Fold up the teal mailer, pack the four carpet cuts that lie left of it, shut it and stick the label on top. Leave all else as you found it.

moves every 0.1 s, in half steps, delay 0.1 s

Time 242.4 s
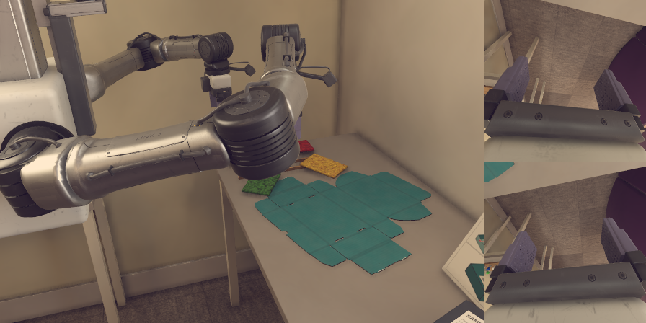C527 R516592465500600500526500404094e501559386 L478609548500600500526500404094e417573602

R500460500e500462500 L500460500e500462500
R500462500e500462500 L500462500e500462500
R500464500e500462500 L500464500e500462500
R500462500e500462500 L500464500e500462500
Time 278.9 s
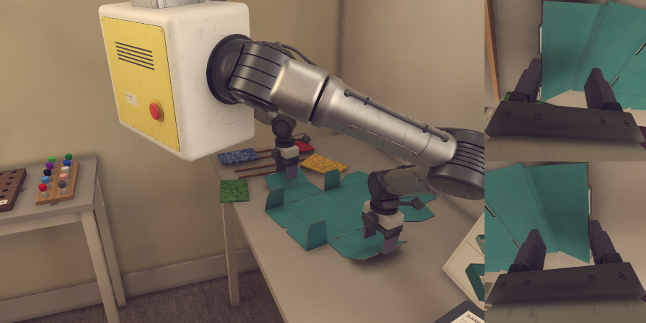C527 R580686484497600504544505410059e590592416 L527686589502600495545494411063e458597608

R507520483517500507500 L487522519485502493500
R505508487 L492508516489500495500
R504502492504500502503
L501498502499500498500
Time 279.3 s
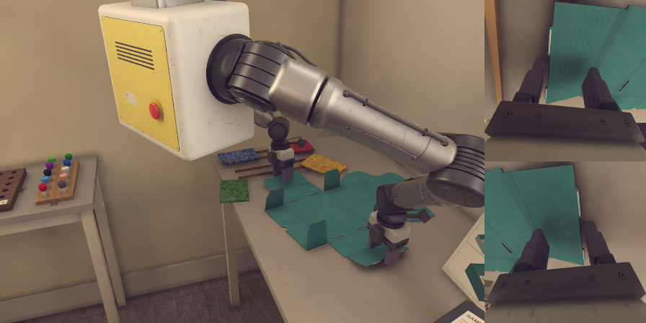C527 R581690481494599512544513411053e588593412 L525690592506599487544486411056e455599607

hold
hold
hold
hold
R503512498507500503491 L499512506495500496491
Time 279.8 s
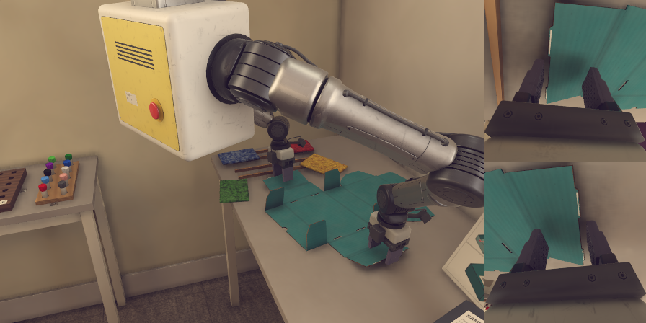C527 R582690481494599512544513411056e588592412 L525689593506599487544486411056e455599608

R507520495511500505489 L498522511491500494489
R504518495509500506500 L496520508490500497500
R500510503 L502510499493500497500
R498504511503500500496 L506504491497500500496
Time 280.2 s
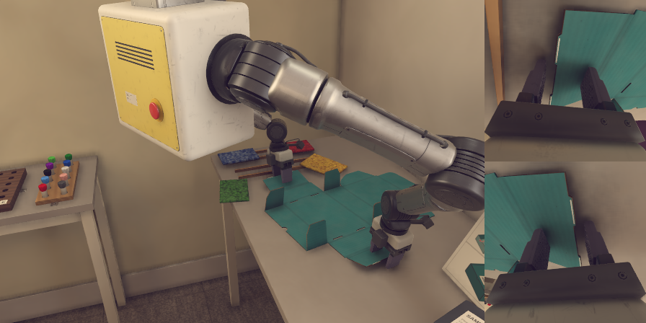C527 R582693480491598517544519412047e587593410 L525693594509598482544480412046e454601607

R493500515503500500495 L508500487499500498495
R495486511 L507488485
R494470509500500500500 L503470493500500500500
R492452516e510476497 L507452485
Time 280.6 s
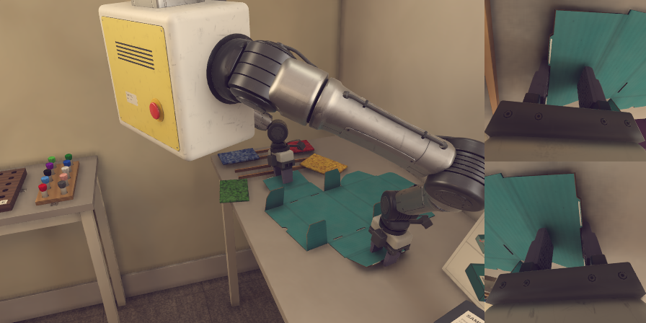C527 R582692482491598519544521412041e587594411 L526692592509598481544479413041e454601607

R489440523 L513438476
R484430533 L518430467e504464517
R479426542 L523428459
R473426556 L527428449
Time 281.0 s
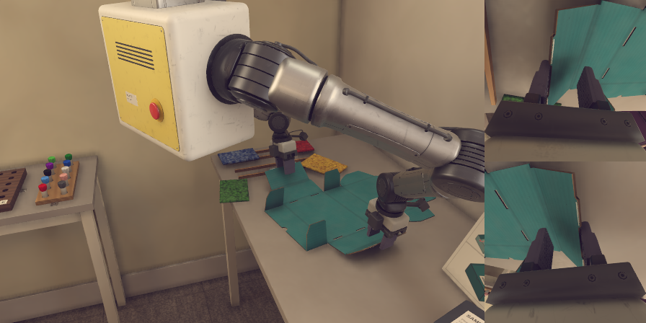C527 R579680486491598518544521412040e589589410 L528680588509598481544479413040e453595610

R469432564 L532432438
R471450560 L530448439
R474466550 L526466450
R475476545 L522478455
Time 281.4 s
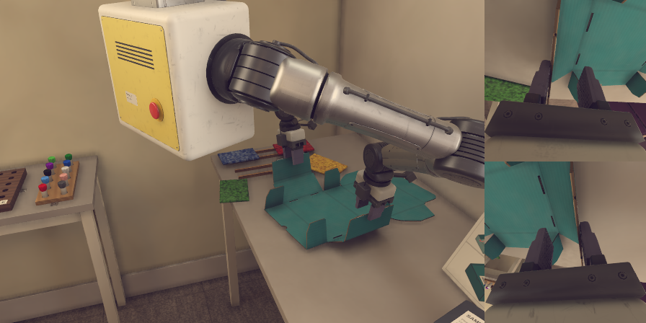C527 R574666498491598519544520412040e592587417 L534666576509598481544479413040e458591610

R475478547e508500546 L522480452e533494491
R470484561 L530482439e544498483
R467488570 L536488430e551504476
R476494549 L524494451
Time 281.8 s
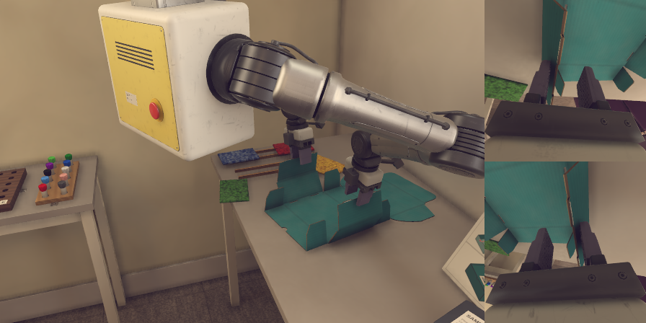C527 R568662509491598518544521412040e593588427 L540661565509598481544479413040e466590608

R491498519 L507498483
R498500501
L500500500
R503496493 L499496506
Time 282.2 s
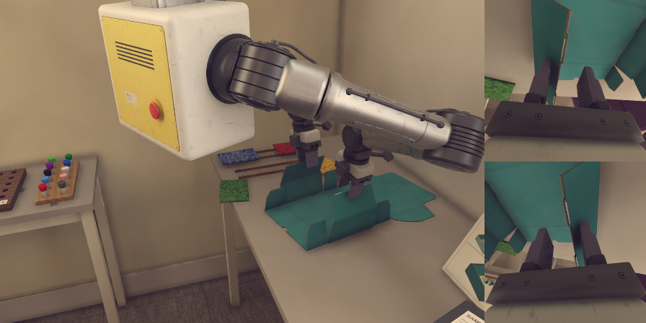C527 R565661515491598518544520412040e593589434 L543661559509598481544479412040e470591606

R515474470 L487474529
R521456443503500500500 L474452553502504499505
R489478429515500507500 L476460549512518499500
R446514428525500511500 L484482529523536498514
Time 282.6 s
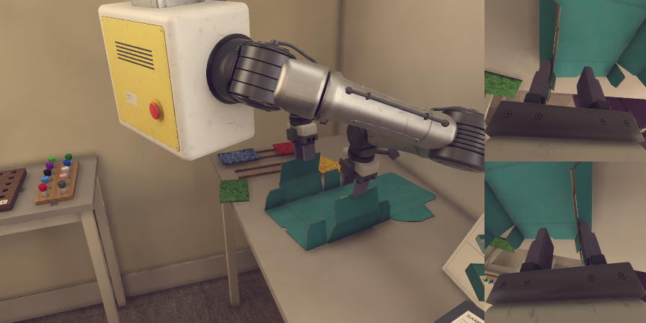C527 R567657511491598519544521412040e594585426 L541657563509598482544479412040e466587609

R425534433528502505500 L491500509527554496500
R428534448524506493497 L497508500524564493523
R434532466518508477500 L502514496522570489500e518486497
R438530475514510468494 L504518492519574489516e518486497
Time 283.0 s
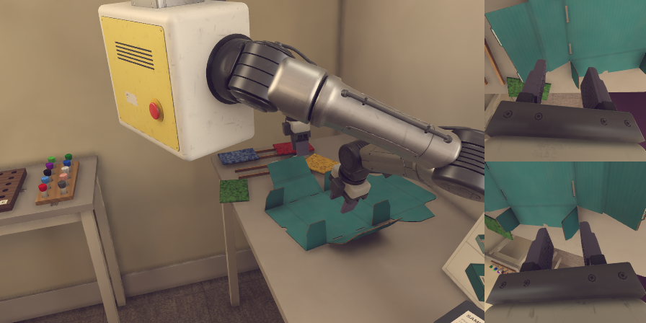C527 R555660496490592537542538417040e588590408 L538654568509599495508495400056e467583610

R442530485511514460500 L504518492520576490500e517490496
R444528491509516454497 L503518490521576492509e518490494
R447526494511516453500 L503518490524574493500e520490493
R449526494511516453500e440590533 L503518490525574494510e524488493
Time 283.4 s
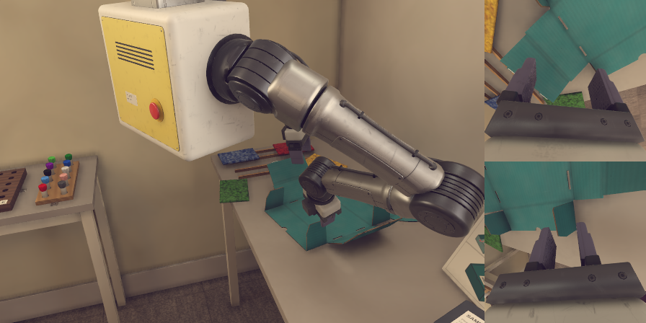C527 R542667492519588544544532416032e579605407 L539657566516599503455511411080e470580610

R457528494503514453500 L503518490527574496500
R466526500496510456500 L504516492526570499500
R481526504479506461500 L502510496517544500500
R496526505470504468497
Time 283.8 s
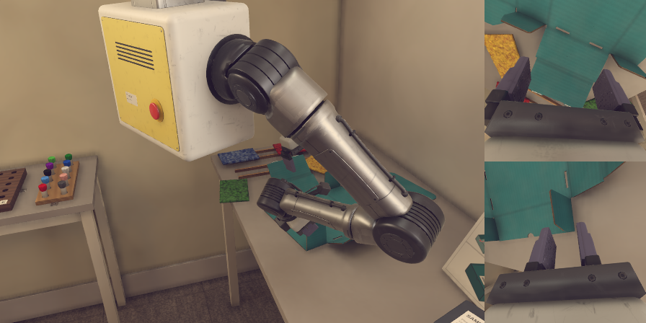C527 R533672491550575543544520413032e567623415 L539661564524597511417526451090e475578608

R503516508479502481500
R502506503491500494500e498504518
hold
hold
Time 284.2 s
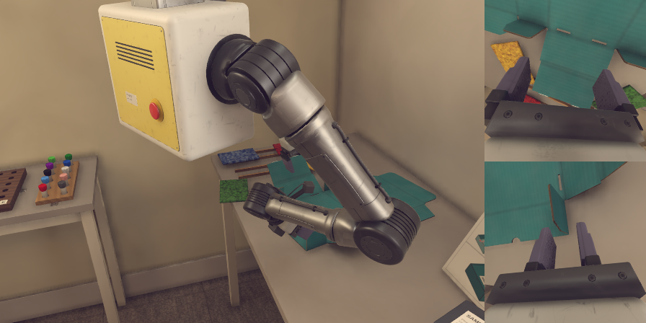C527 R532676492562572531545500410031e562629423 L539662564524596513414527457090e476577607

hold
hold
hold
R520524510
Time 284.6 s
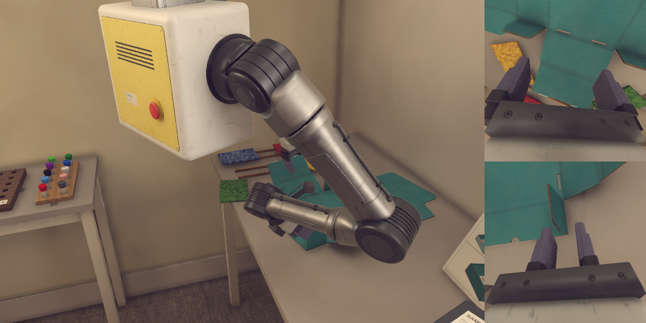C527 R532676492562572531545500411029e562628423 L539662564524596512414527457090e476577607

R537548520502500499485
R538548522
R526534516
R511516509498500501500
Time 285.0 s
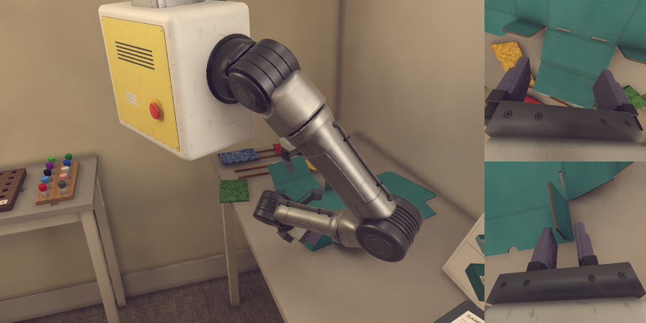C527 R538684495563571531545500410023e563628423 L540662564524596513414527457090e476577607

hold
hold
R500500500500500500486
Re505498504
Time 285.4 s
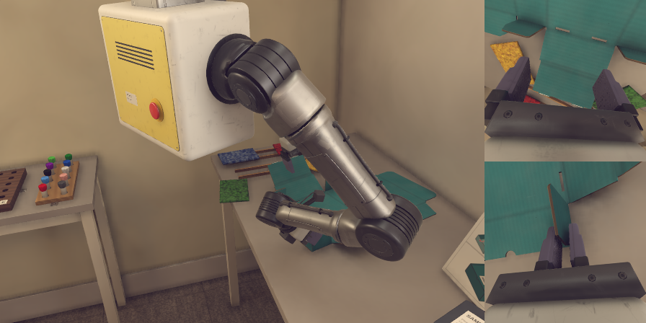C527 R539685496562572531545500410010e563628424 L539662564524596512414527457090e476577607

R500500500
hold
hold
R503496500497500510500
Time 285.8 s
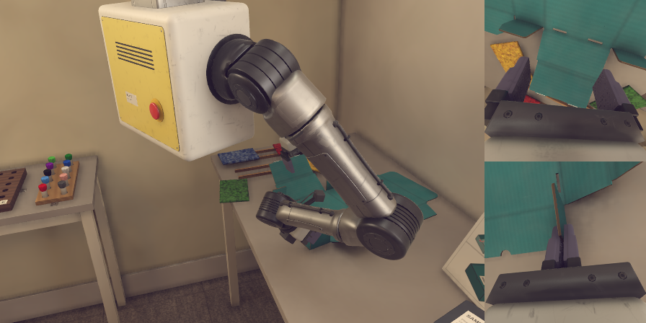C527 R539685496562572531545500411002e564628425 L539662564524596512414527457090e476577607

R505492504491500519500
R509490506487500524500
R509492506487500524500
R509492506487502524500
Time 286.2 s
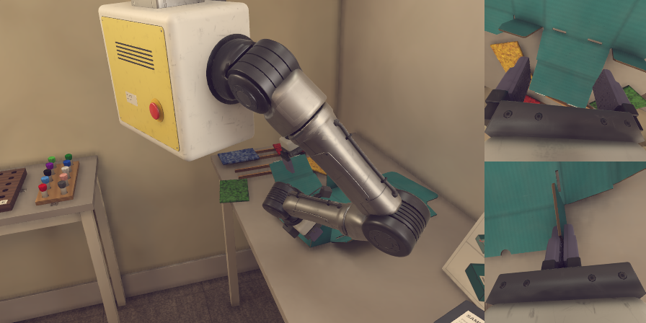C527 R540683497552581526545500411002e566626424 L539662564524596512414527457090e476577607

R510494503489502525500e523478505
R511494505489500525500
R511494505487500524500
R511496505486500525500
